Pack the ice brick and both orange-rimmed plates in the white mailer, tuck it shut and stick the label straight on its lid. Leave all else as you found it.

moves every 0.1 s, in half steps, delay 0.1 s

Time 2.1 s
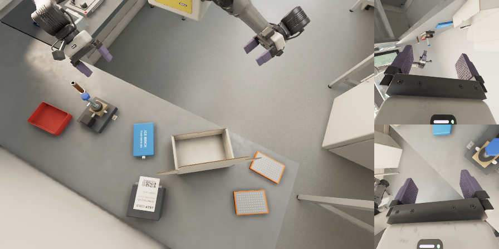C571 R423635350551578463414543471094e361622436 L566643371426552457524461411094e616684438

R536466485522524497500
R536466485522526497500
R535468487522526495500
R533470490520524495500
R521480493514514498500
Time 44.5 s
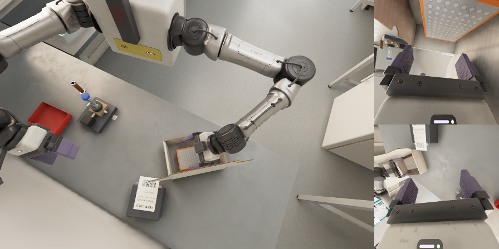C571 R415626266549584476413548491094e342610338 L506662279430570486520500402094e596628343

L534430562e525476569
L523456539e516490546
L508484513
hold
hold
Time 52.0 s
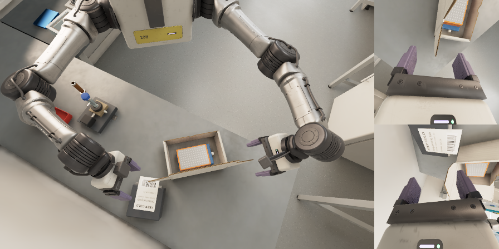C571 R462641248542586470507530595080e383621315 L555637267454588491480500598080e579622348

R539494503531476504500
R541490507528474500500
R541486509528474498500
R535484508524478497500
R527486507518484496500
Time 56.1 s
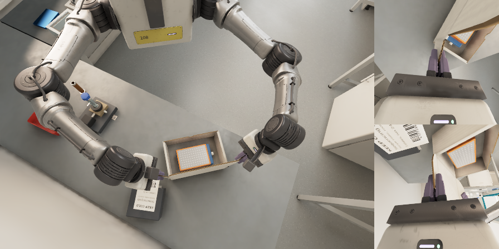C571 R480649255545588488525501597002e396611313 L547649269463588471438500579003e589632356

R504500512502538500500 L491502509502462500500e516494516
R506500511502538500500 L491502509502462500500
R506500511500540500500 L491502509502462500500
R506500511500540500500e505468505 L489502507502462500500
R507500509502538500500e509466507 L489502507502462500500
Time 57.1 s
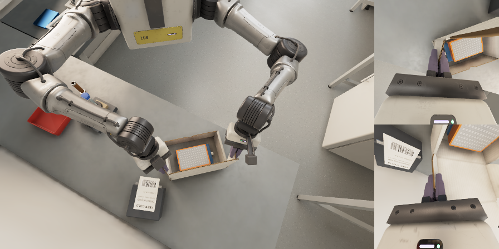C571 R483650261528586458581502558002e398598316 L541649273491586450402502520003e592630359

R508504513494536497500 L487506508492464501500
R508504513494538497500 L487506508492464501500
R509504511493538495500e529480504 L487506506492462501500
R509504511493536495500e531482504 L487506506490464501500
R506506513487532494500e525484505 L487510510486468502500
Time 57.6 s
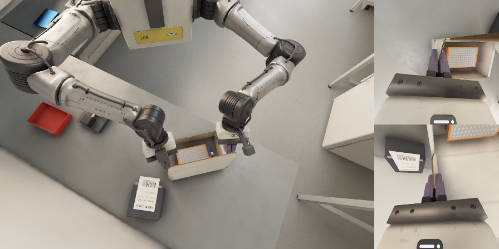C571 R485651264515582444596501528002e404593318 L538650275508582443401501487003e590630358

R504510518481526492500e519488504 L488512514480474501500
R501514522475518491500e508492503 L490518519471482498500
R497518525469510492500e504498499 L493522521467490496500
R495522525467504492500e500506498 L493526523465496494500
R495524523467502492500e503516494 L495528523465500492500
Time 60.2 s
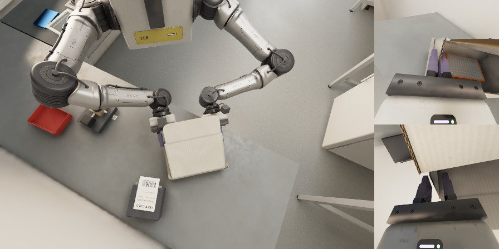C571 R483663287520527406598499520026e408603314 L534665287523517404403494476003e596652368

R528442563537500509500
R531442554539500509500 L500504500502500500500
R530446543539500509500e505448520
R530450532539500509500e507454519
R531454522539500509500e508466515
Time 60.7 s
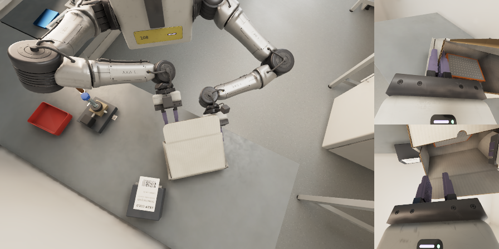C571 R490648302517558421598500521026e409589319 L534665287523517404403494476003e596652368

R530458516539500509500e509478511
R532460512539500507500e513484506
R531464508539500507500
R534468498539500509500
R534476485539500509500
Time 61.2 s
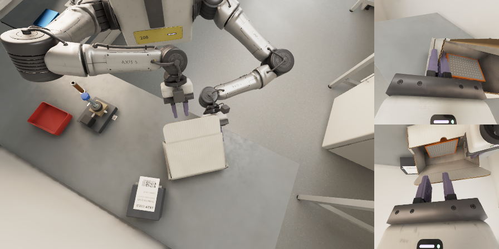C571 R497638305512582443598500521026e412586320 L534665287523517404403494476003e596652368

R538490465539500507500
R537504455533500506500
R521520479506500503500
R504530512479500497500
R493538527465500492500e489484506
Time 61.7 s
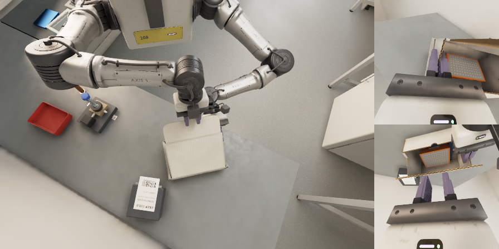C571 R506638299507594465598500521026e421591319 L534665286523517404403494476003e596652368

R491542525463500491500
R494546517463500493500 L500502500
R496546513467500494500
R499532506479500495500
R500510500496500499500
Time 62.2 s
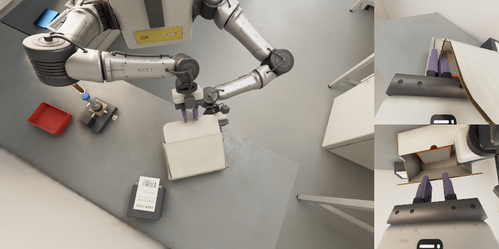C571 R505648304513577438598500521026e421589319 L534665287523517404403495476003e596652368

R501480494514500502500
R502458488525500505500
R503466490519498504500
R501486496
Re501494504
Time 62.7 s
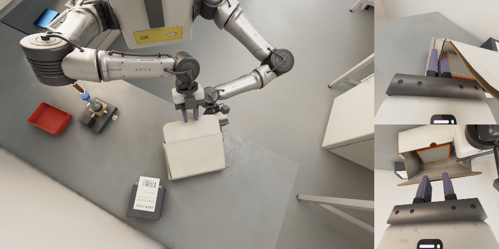C571 R505643302512584447598500522026e420589319 L534665286523518404403495476003e596652368

hold
hold
L500502500500500500523
hold
hold
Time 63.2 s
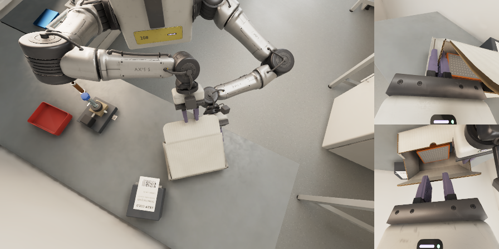C571 R505642302512584447598500522026e420588320 L534665286523518404403495476004e596652368

L500500500
hold
hold
L499498506
L495492543505504495500
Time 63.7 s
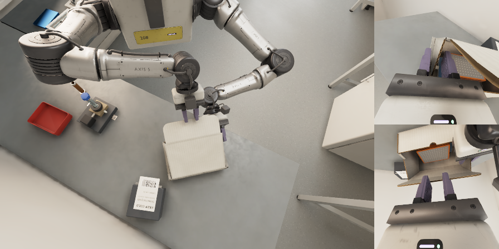C571 R505642302512584447598500522026e420588320 L534665287523518404403495476026e596652368

L498486577513510492500e530480532
L515478567522518495500e547458548
L535470534524524499500e552444560
L543466509524528501500e551440566
L540468499524530501500e544438563
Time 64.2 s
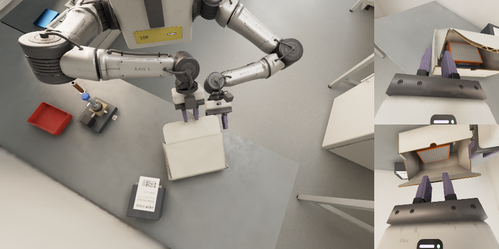C571 R505642302512584447598500522027e420588320 L538660299510531406401501490026e607641381

L529476488524530499500e530444545
L520482479524530497500e515454524
L512488470524530495500e505466507
Re500498500 L505492463521530493500e497468492
L499498458521530493500
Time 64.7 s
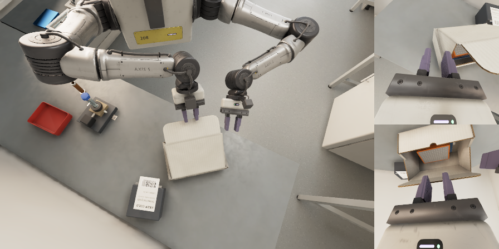C571 R505642302512584447598500522026e420587320 L544655294487551415402503517026e611630386

L496502454521530491500
L496502454521530491500
L496502454521530491500
L496502454521530491500
L494502454521532491500
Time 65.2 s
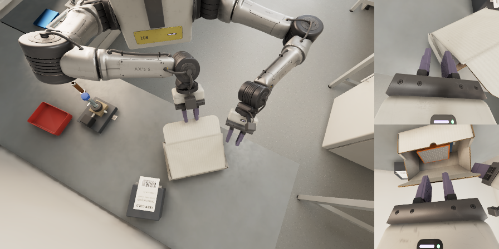C571 R505642302512584447598500522026e420587320 L543655282471567432410505544026e606623376

L492504453521532489500
L488504451519532490500e454490437
L477508448519532491500e445490434
L469514446519530490500e432500424
L450522440515530490500e419508422
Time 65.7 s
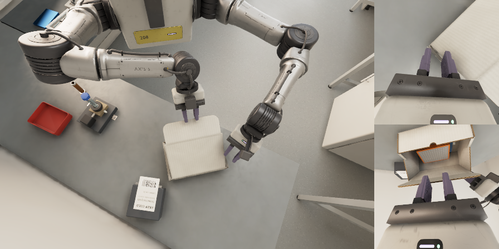C571 R505642302512584447598500522027e420588320 L539657269461581456427501568026e592621360

L433530436511528491500
L423534435509526491500
L424536441507522491500
L446538469503516494500
R500504500498500500500 L471538498501508496500
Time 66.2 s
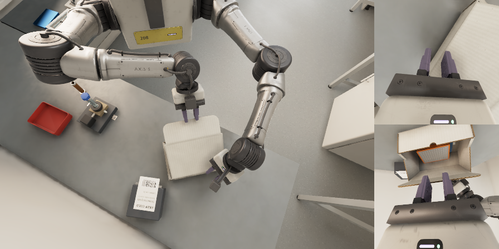C571 R505642302512584447598500522026e420588320 L523664254459587473444499583026e571625343

R498516502486502498500 L493524507
R499528504471500494500
R498532502463500491500
R498534500461500491500
R500534498461500491500
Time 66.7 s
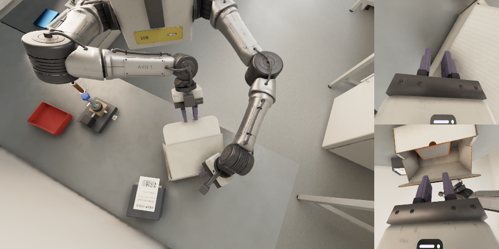C571 R505647303515570430598500521026e423588320 L519668254460588475447500585025e567627341

R501534494461500493500
R501534490461500493500e540518499
R502536488463500491500e542522499 L501504504
R504538481464500490500 L499498508
R503538477467500492500 L498492514
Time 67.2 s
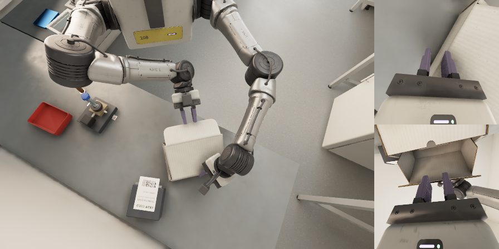C571 R505655302520541411598500522026e432594320 L519668253460588475447500585025e568627342

R505536473473500495500 L497488521
R508534469481500496500 L497486523
R509530463e514524496 L495484525
R509522461e506516497 L495484525
R509516459504502501500e498510496 L495486525e520482512
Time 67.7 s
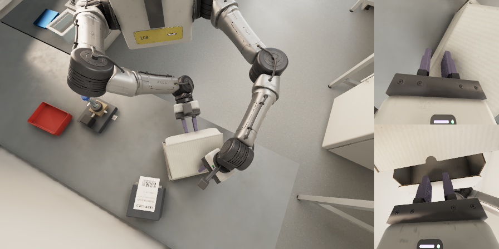C571 R507664294521524405598500522026e437601318 L519665258460588475446500584025e572624344

R507512463508502503500e491506495 L495488523
R502506484519500504500e483496496 L496496519
R497506506529500506500e477488497 L496504515
R496508515533500508500 L495512511
R496512515535500508500 L497516510
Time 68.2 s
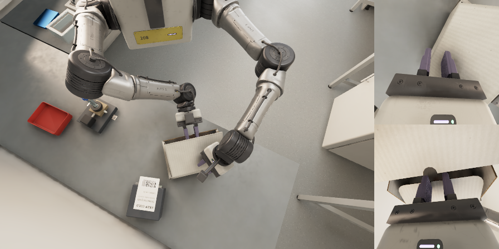C571 R508666290520539410598500521026e433600317 L518663262460588474446500584025e575622346

R496512513535500508500e482492498 L497518510
R496510513535500508500e484490500 L497520510
R498508514537500509500 L497520510
R498506516537500507500 L495522511
R495496521523500505500 L495520511
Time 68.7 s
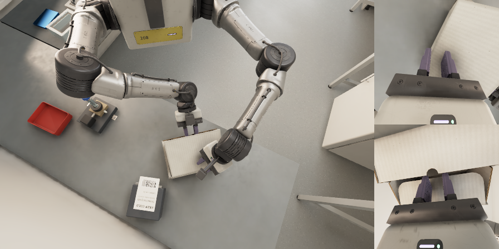C571 R507669292516564425598500522026e429599317 L517664264460588475447500585025e576623347

R493486527 L496520513
R495456523e493466511 L494520513
R498434512502502500500e488452516 L492520515
R498448502e491468511
hold
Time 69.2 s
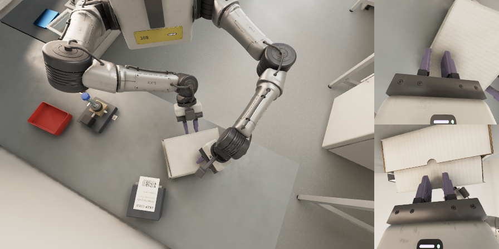C571 R506659297515572432598500521026e425591319 L516667266460588475447500585025e577624347

L499510504
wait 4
R499502504
hold
hold
R498500502
hold
R486494488504498499500
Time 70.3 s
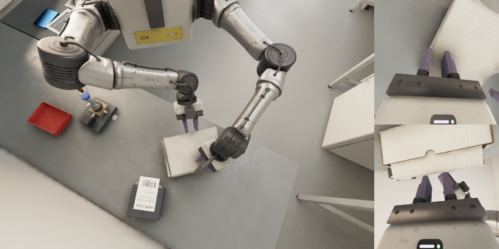C571 R506658297515572432598500521026e425591319 L516667266460588475447500585025e577624347

R469482464510496503500
R461486451512496502500
R472508457
R487536475502500502500e493520491 L502500502
R495552493e509524491 L508484499
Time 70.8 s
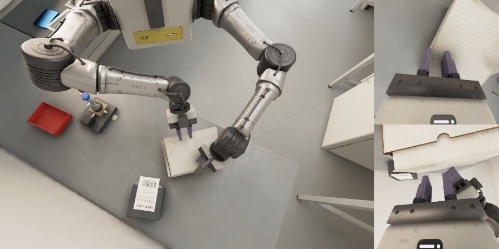C571 R500658288515577438597500523026e417593317 L516667266460588475447500585025e577624347

R500556502e511528491 L526466499
R501552504e509530491 L551450502
R501540504e505522493 L540456499493502495500
L498476488482506486500
R495492507 L457498481473510481500
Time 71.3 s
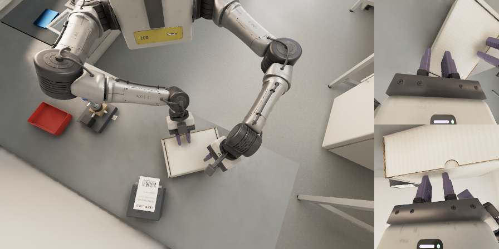C571 R499669288515577437597500523026e419599315 L524659266461588474447502585026e581620350

R488460514 L441508479469510480500
R467448508 L437510484469510480500
R434462488e429470509 L440506486469510480500
R407486470e410484508 L438506486469510480500
R398502459e402500507 L436504488469510480500
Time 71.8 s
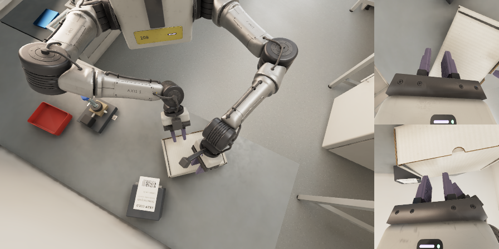C571 R490662288515577437597500523026e405593317 L509660261474584452459536584026e572617345

R399512455e402514507 L436504492471510480500
R401516452e405514512 L439502494471510480500
R401516452e410512518 L437500496469510480500
R399514453e412514521 L435500498469510480500
R399514453e414520523 L437502500471510480500
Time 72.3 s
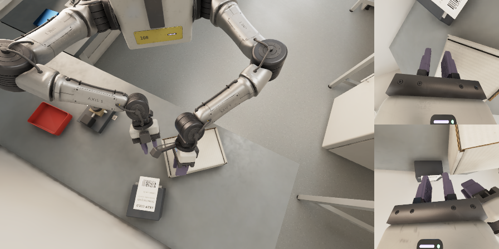C571 R463665276515577438597500523026e381597321 L492660259483571432476564573026e562614340

R399514455e417522527 L438502502471510480500
R401512454e413536529 L438506504469510480500
R399510455 L438510504469510480500
R419508464 L440518502469510480500
R461504483 L445526497469510480500
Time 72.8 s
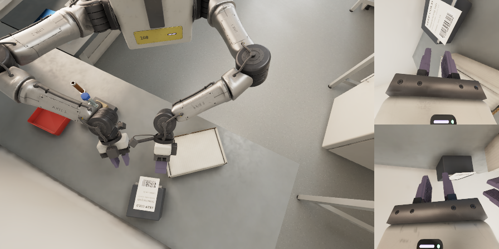C571 R439668265515577438597500523026e363603327 L477661260488555417494583556026e552615336

R493502495 L461524497478508485500e460520489
L484514498489504493500e479508495
hold
L500500500
hold
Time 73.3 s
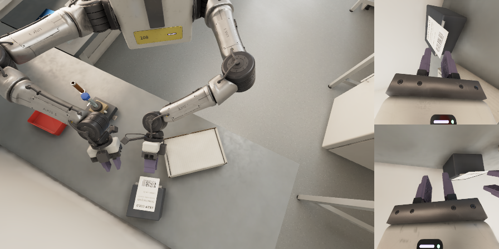C571 R434668262515577438597500523026e360604329 L468666259488542410505591542026e544619334

hold
hold
R502498498
hold
hold
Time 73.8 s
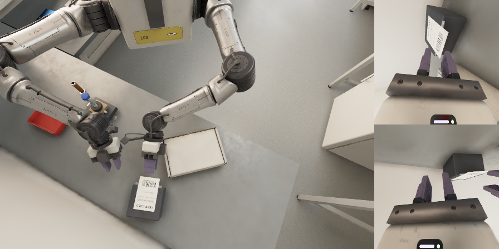C571 R434668262515577438597500523026e360604329 L468666260488542410505591542026e544619334

hold
L499502496500500500528
L499504492
L498506488
L498508484
L496512472
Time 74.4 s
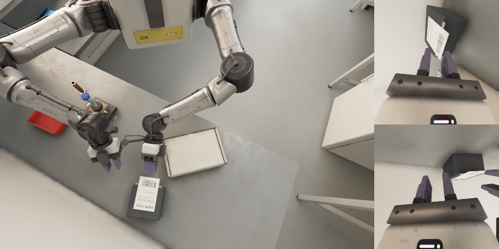C571 R434668262515577437597500523026e361604329 L468667257488542410505591542033e542621334

L495516462
L493518463
L494516469
L498510482
hold
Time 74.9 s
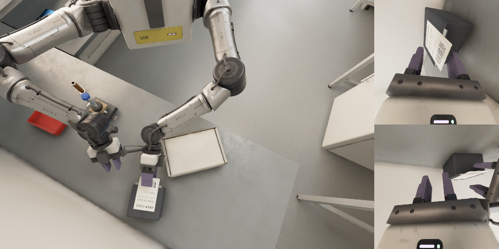C571 R434668262515577437597500523026e361604329 L467671249488543410505591542054e537625333

hold
hold
L500500498500500500460
L500500498500500500460
L500500500500500500460
hold
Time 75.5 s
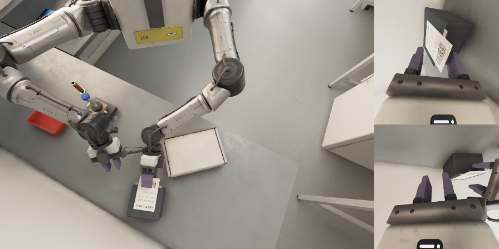C571 R434668262515577437597500523026e361604329 L467671249488542410505591542053e537625333

hold
L500500500500500500460
L500500500500500500465
hold
hold
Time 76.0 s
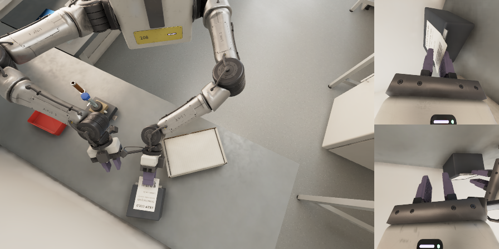C571 R434668262515577438597500523026e361604329 L467671249488542410505591542008e537625333

hold
L500496498
L500484498
L499468496
L499450496e500462502
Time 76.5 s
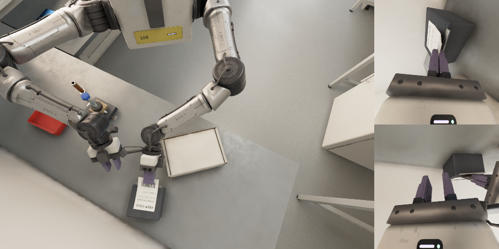C571 R434668262515577437597500523026e361604329 L467667248488542410505591542000e537623333

L500434500e502452504
L501414510e511438509
L507406521500498500500
L531430538500492500500
L559468553500486500500
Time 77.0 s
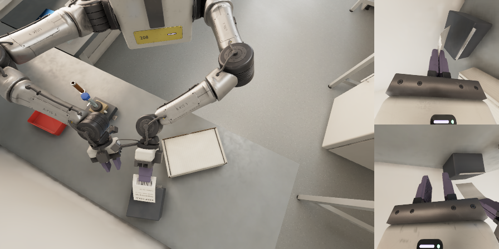C571 R434668262515577437597500523026e361604329 L469647253490542410504591542000e542609335

L576496561500482500500e565478520
L581508562500478500500e563482522
L581512562500478500500
L581514562500478500500
L581512562500478498500
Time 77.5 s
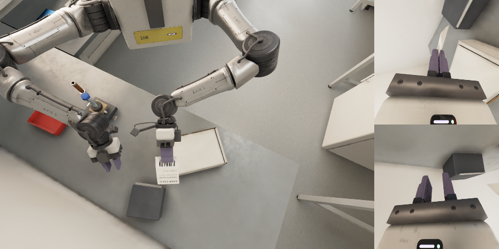C571 R434668262515577437597500523026e360604329 L490648269506542409496591542000e559605341

L581510564502478498500e554494525
L581506564502480500500e554490529
L574504559500482500500e554490531
L547504538500488500500
hold
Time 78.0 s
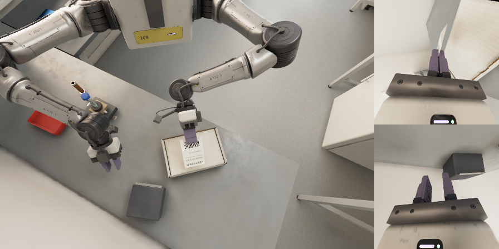C571 R435668262515577438597500523026e361605329 L508649284520542412490591541000e572603348

hold
hold
hold
hold
L502502502
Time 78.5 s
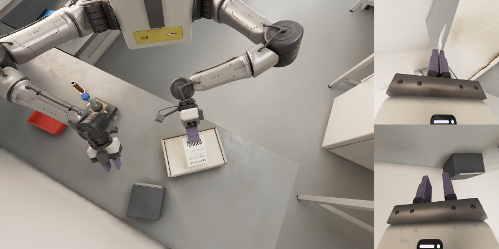C571 R434668262515577438597500523026e361604329 L508649284521542412490591541000e572603348

hold
hold
hold
L498530500
L496560502
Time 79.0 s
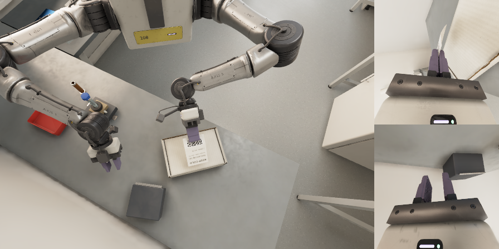C571 R434668262515577437597500523026e361604329 L508651284521542412490591541000e572605347

L493568511
L492556519
L494544519506500503500e493518493
L498536512515500504500
L501524506519500504500
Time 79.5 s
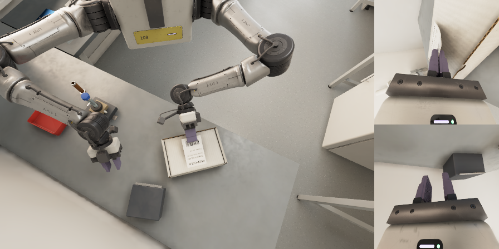C571 R434668262515577438597500523026e361604329 L507665288520547414489588546000e571612345

L500520502519500504500
L500510502
L500504500504500501500
hold
L500500500
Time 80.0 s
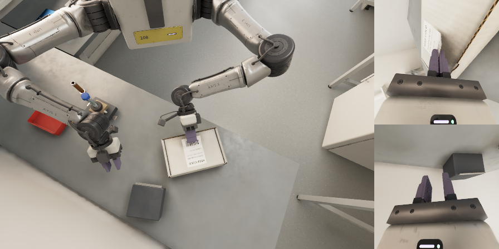C571 R434668262515577438597500523026e361604329 L507668288519555418487584553000e571613345

L500500500500500500514
hold
hold
hold
hold
hold
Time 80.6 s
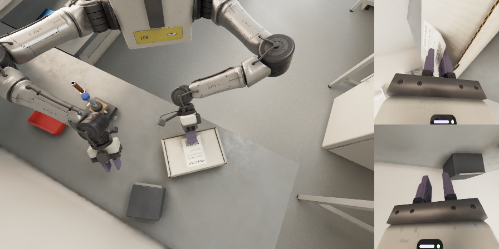C571 R434668262515577437597500523026e361604329 L507668288519555418487584553014e571613345

L499498504
L495486521
L492474531502500500500
L501476494510500503500
L515486442521500505500
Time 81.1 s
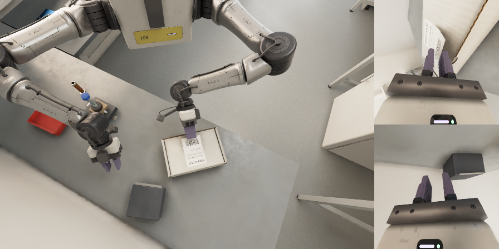C571 R434668262515577438597500523026e361604329 L506665292519556419487583554014e572611345

L523500410527500507500e498492500
L522508408527500507500e487496494
L518514419517500506500
L516518433
L511524460
